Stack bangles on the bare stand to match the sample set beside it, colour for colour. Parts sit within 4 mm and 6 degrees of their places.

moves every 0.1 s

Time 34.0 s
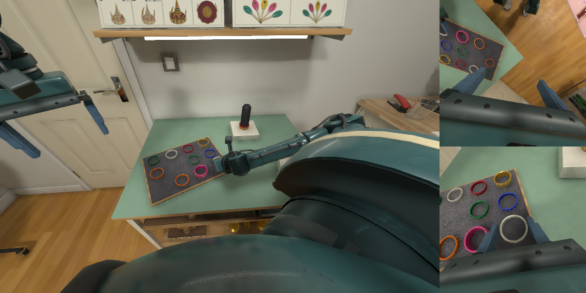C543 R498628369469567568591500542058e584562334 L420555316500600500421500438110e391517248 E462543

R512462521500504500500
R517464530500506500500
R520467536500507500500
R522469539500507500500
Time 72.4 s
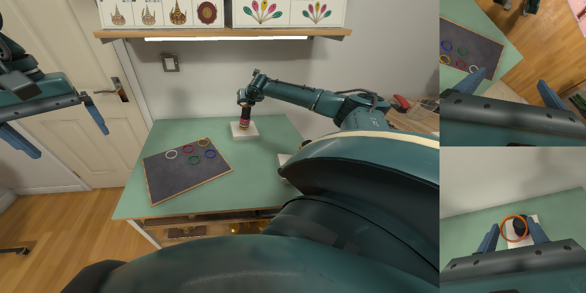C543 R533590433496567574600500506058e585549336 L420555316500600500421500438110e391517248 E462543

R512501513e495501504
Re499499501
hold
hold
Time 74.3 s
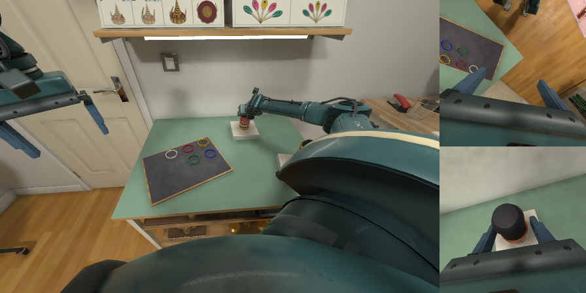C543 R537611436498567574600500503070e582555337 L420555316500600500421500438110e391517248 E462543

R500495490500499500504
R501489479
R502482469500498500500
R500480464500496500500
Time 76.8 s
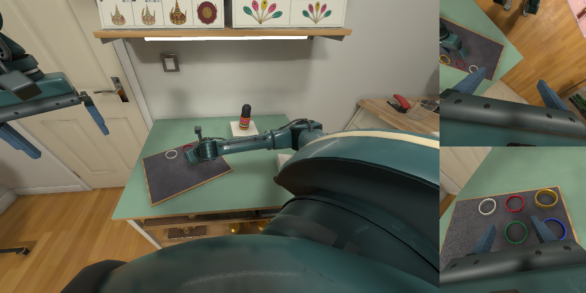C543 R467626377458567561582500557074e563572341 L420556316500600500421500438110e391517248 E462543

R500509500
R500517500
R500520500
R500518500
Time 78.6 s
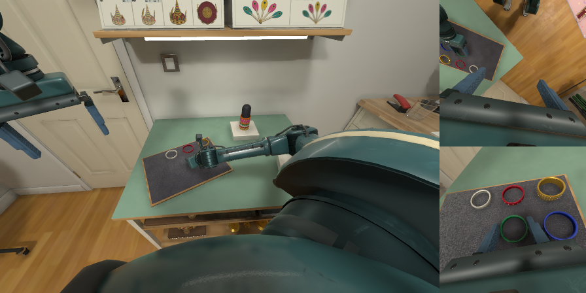C543 R467636377457567561582500557058e562576339 L420556316500600500421500438110e391517248 E462543

R502475501
R507464506
R514461512500501500500
R524462521500506500500
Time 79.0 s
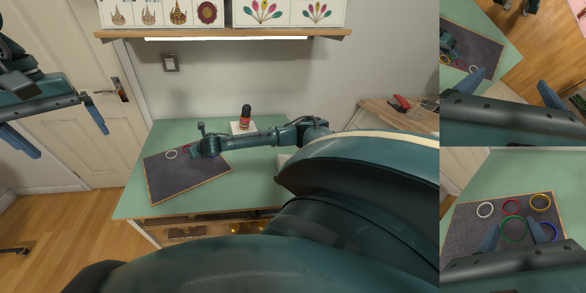C543 R471621380458567561583500556058e566569341 L420556316500600500421500438110e391517248 E462543

R532467529500510500500
R537470534500511500500
R539471535500511500500
R541472535500510500500
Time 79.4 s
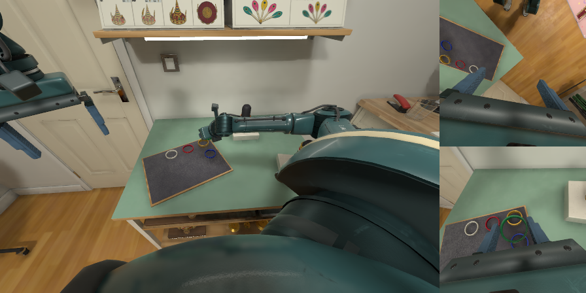C543 R487608394468567567590500543058e575560340 L420556316500600500421500438110e391517248 E462543

R541472536500510500500
R540472535501510500500
R540472535501511500500
R541474536500512500500
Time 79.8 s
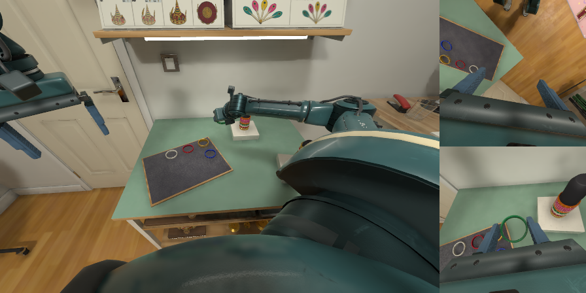C543 R504597409479567571596500529058e583553337 L420556316500600500421500438110e391517248 E462543

R542477537500512500500
R543483537500511500500
R545488538500510499500
R545493539500509500500
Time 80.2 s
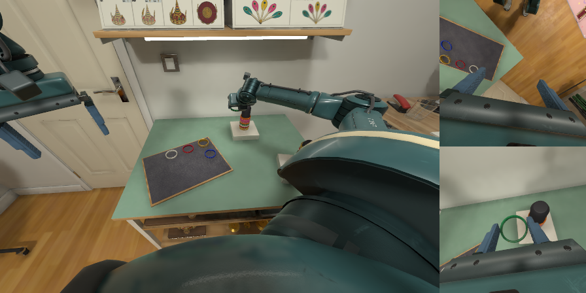C543 R523590424490567573599500513058e585550336 L420556316500600500421500438110e391517248 E462543

R543497538500509500500
R535500531501508500500
R525501523501507500500
R513501511
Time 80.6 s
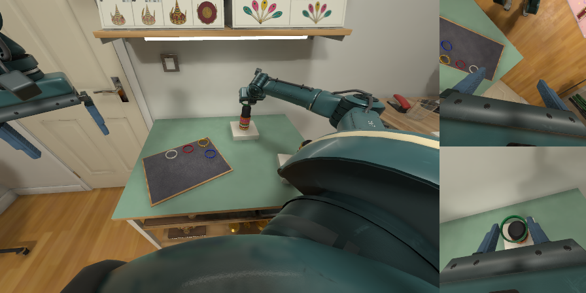C543 R536590436498567574600500503058e584550336 L420556316500600500421500438110e391517248 E462543

R504500504
hold
hold
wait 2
R500509499
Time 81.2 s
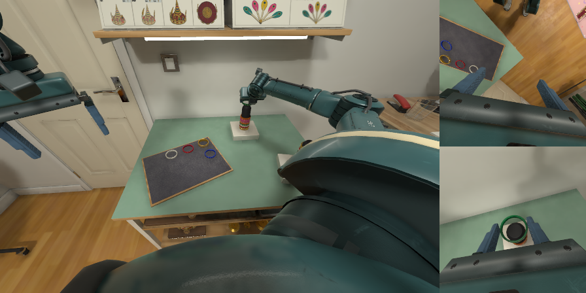C543 R536590436498567575600500503058e584551336 L420556316500600500421500438110e391517248 E462543

R500519499
R500526500
R500528500
R500530500
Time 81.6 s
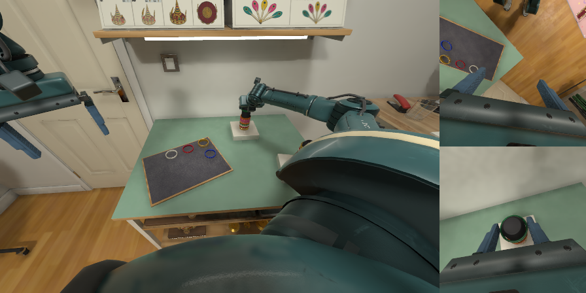C543 R537601436498567574600500503058e583553336 L420556316500600500421500438110e391517248 E462543

R500529500
R500522500e496502503
R500512500500500500512e498501501
Re499500501
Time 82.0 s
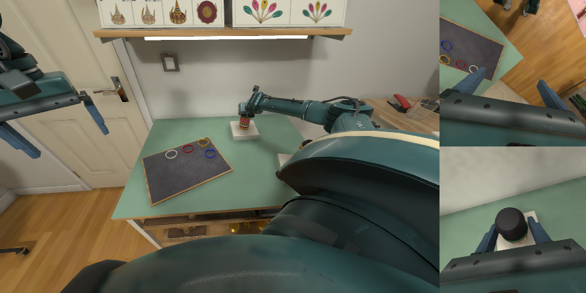C543 R536609436498567575600500503066e582555337 L420555316500600500421500438110e391517248 E462543

hold
hold
R500500500
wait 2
R501495490500499500504
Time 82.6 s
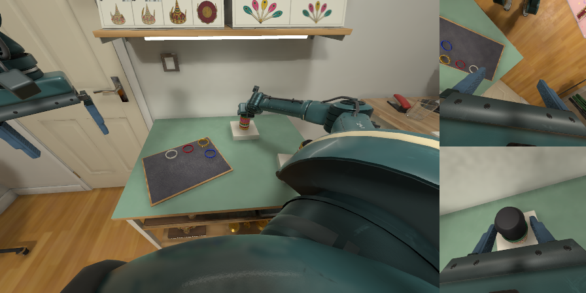C543 R536609436498567574600500503070e582554337 L420555316500600500421500438110e391517248 E462543

R501489480
R502482470500499500500
R499481464500498500500
R490485464499495500500
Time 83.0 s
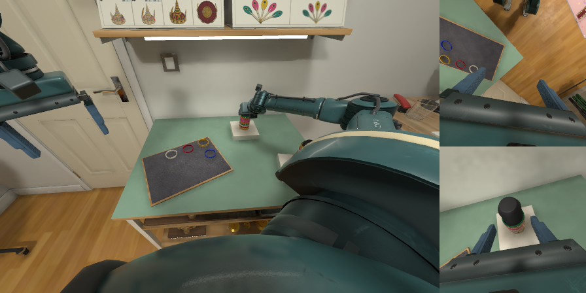C543 R537602425497566575600500505074e590549332 L420555316500600500421500438110e391517248 E462543

R478492467499493500500
R463502474500492500500
R452510479500491500500
R446514482500490500500
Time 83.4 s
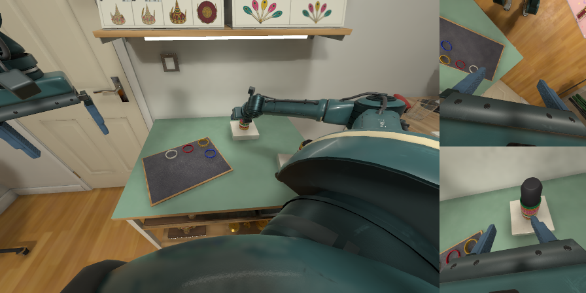C543 R522602414488567574599500516074e590550332 L420555316500600500421500438110e391517248 E462543

R447514483500489500500
R446514482500489500500
R447514483500490500500
R446514482500490500500
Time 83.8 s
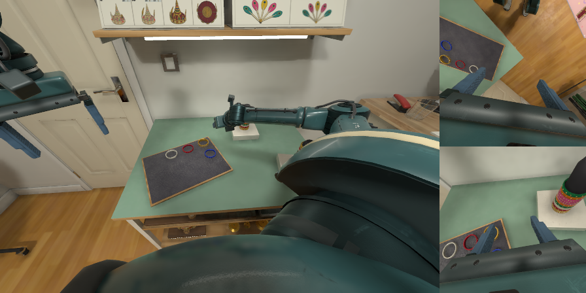C543 R500608406477567571595500531074e580557338 L420555316500600500421500438110e391517248 E462543

R448514483500490500500
R448514482500489500500
R448514482500489500500e468514509
R446514482500488500500e466511509
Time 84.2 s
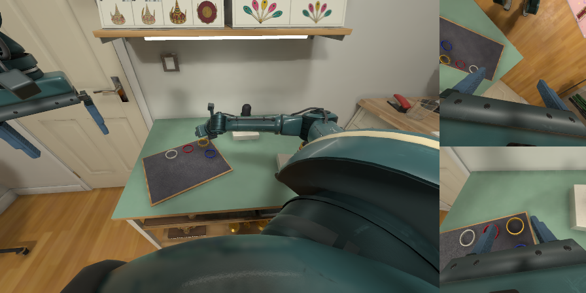C543 R481613400468567567590500543074e567564342 L420555316500600500421500438110e391517248 E462543

R446513482500488500500e465512507
R447514482500488500500
R448514482500489500500
R449514483500491500500
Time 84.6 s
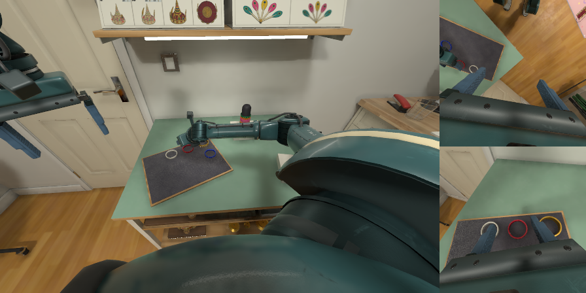C543 R455620392456567560581499559074e552570344 L420555316500600500421500438110e391517248 E462543

R452514484500492501500
R461512487500494501500
R471509490500495500500
R486504495500497500500
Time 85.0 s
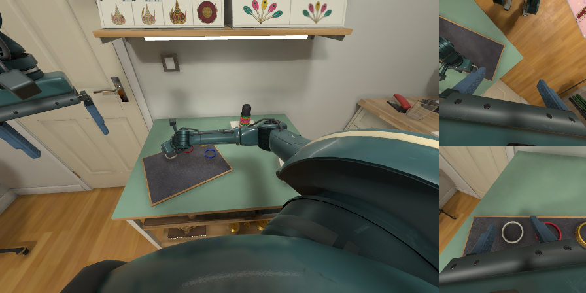C543 R438625386451567556575500567074e538574344 L420555316500600500421500438110e391517248 E462543

R496502498
hold
hold
R500509500
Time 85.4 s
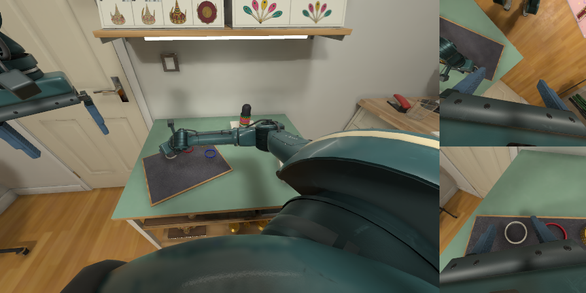C543 R437626386450567555574500567074e538574344 L420555316500600500421500438110e391517248 E462543

R500518500
R500522499
R500519499
R500514499
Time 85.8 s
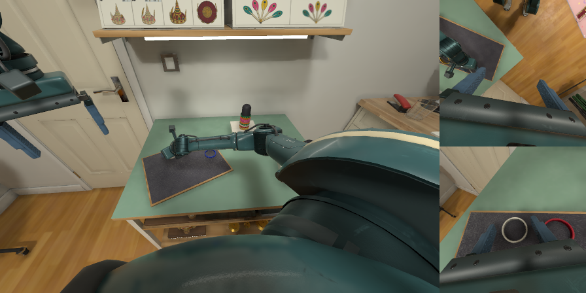C543 R437634386450567555574500567074e536577342 L420555316500600500421500438110e391517248 E462543

R500509500
hold
hold
hold
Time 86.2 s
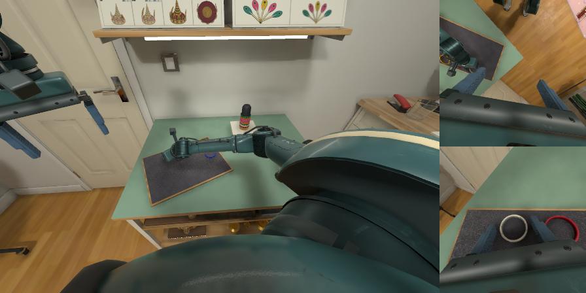C543 R437636386450567555574500567074e536578341 L420555316500600500421500438110e391517248 E462543

R500500500500500500480
hold
hold
hold
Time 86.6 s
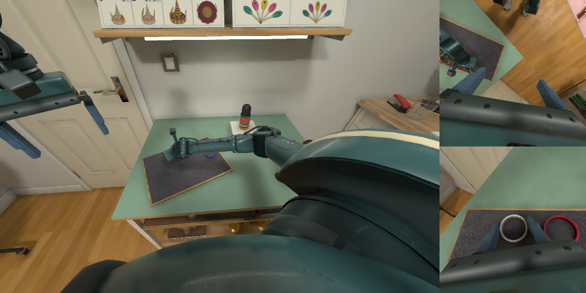C543 R437636386450567555574500567058e536578341 L420555316500600500421500438110e391517248 E462543

hold
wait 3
R500489500
R502477501
R508467504
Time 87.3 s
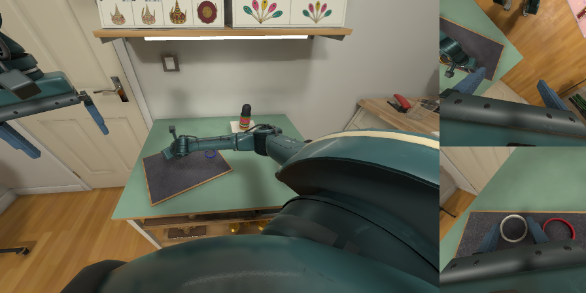C543 R438632386450567555574500567057e537577342 L420555316500600500421500438110e391517248 E462543

R515463508500501500500
R526466514500505500500
R535472519500509500500
R543476523500511500500
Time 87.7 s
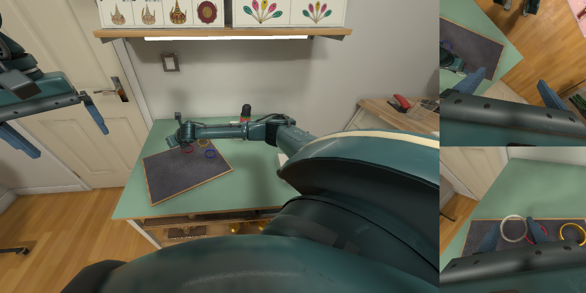C543 R448618391454567558578500562058e546570345 L420555316500600500421500438110e391517248 E462543

R546478525500511500500
R548479525500510500500
R547479524500510500500
R547479525500510499500
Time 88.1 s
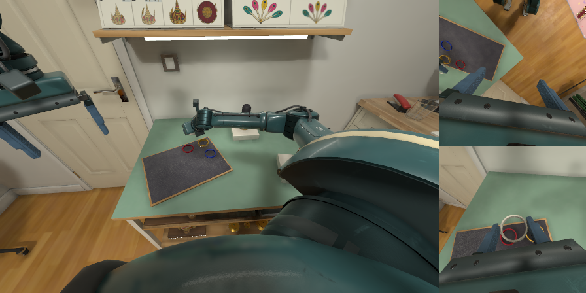C543 R467609401463567565587500550057e560563345 L420555316500600500421500438110e391517248 E462543

R546479525500510500500
R548478525500510500500
R549478525500510500500
R548478525500510500500
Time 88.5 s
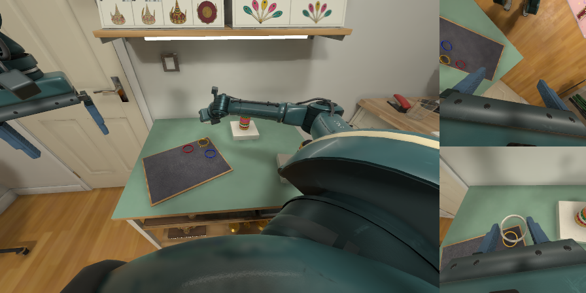C543 R487599411473567569593500537057e571557343 L420555316500600500421500438110e391517248 E462543

R547480524500510500500
R548481525500512500500
R549484525500512499500
R550488526500511499500
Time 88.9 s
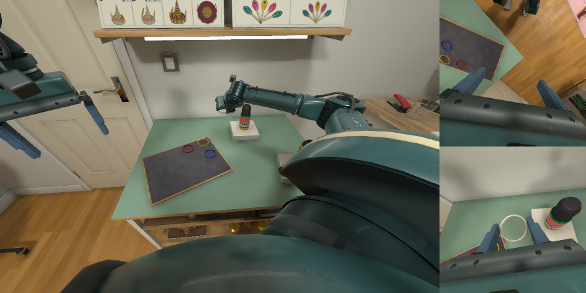C543 R508592421484567573598500522057e579553340 L420555316500600500421500438110e391517248 E462543

R551492527500510500500
R550497526500509500500
R549500525500509500500
R539501520500508500500
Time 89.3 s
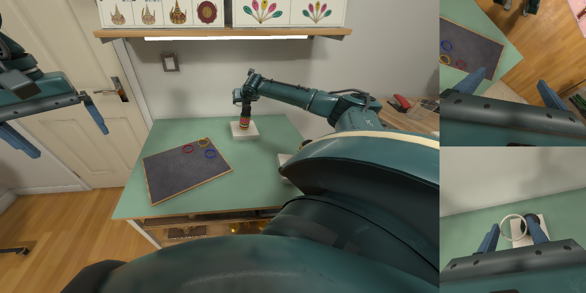C543 R529590432494567574600500508057e584550337 L420555316500600500421500438110e391517248 E462543

R528501514500506500500
R515501507
hold
R500500500
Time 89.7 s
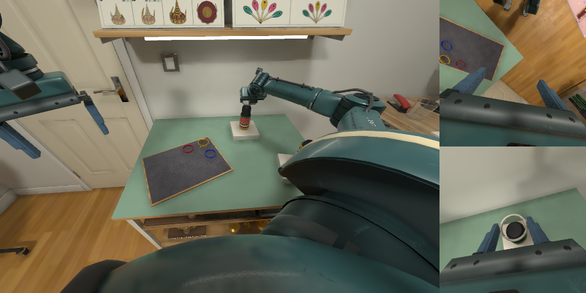C543 R537590436498567574600500503057e584550336 L420555316500600500421500438110e391517248 E462543

hold
R499501500
R499508500
R499517500
R500523500
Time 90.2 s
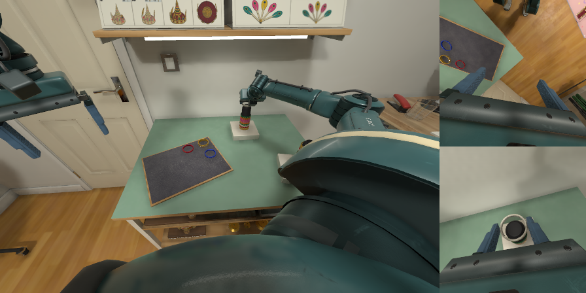C543 R536593436498567574600500503057e584551336 L420555316500600500421500438110e391517248 E462543

R501526500
R500525500
R500525500
R500518500
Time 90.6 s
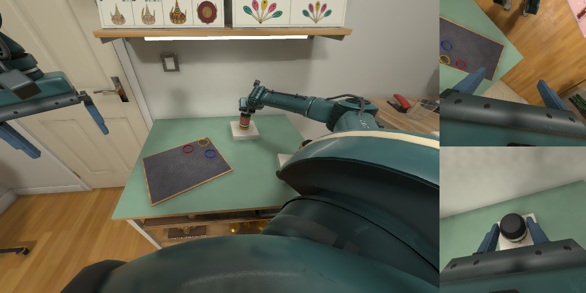C543 R536602436498567574600500503057e583554337 L420555316500600500421500438110e391517248 E462543

R500511500500500500513
R500504500
hold
hold
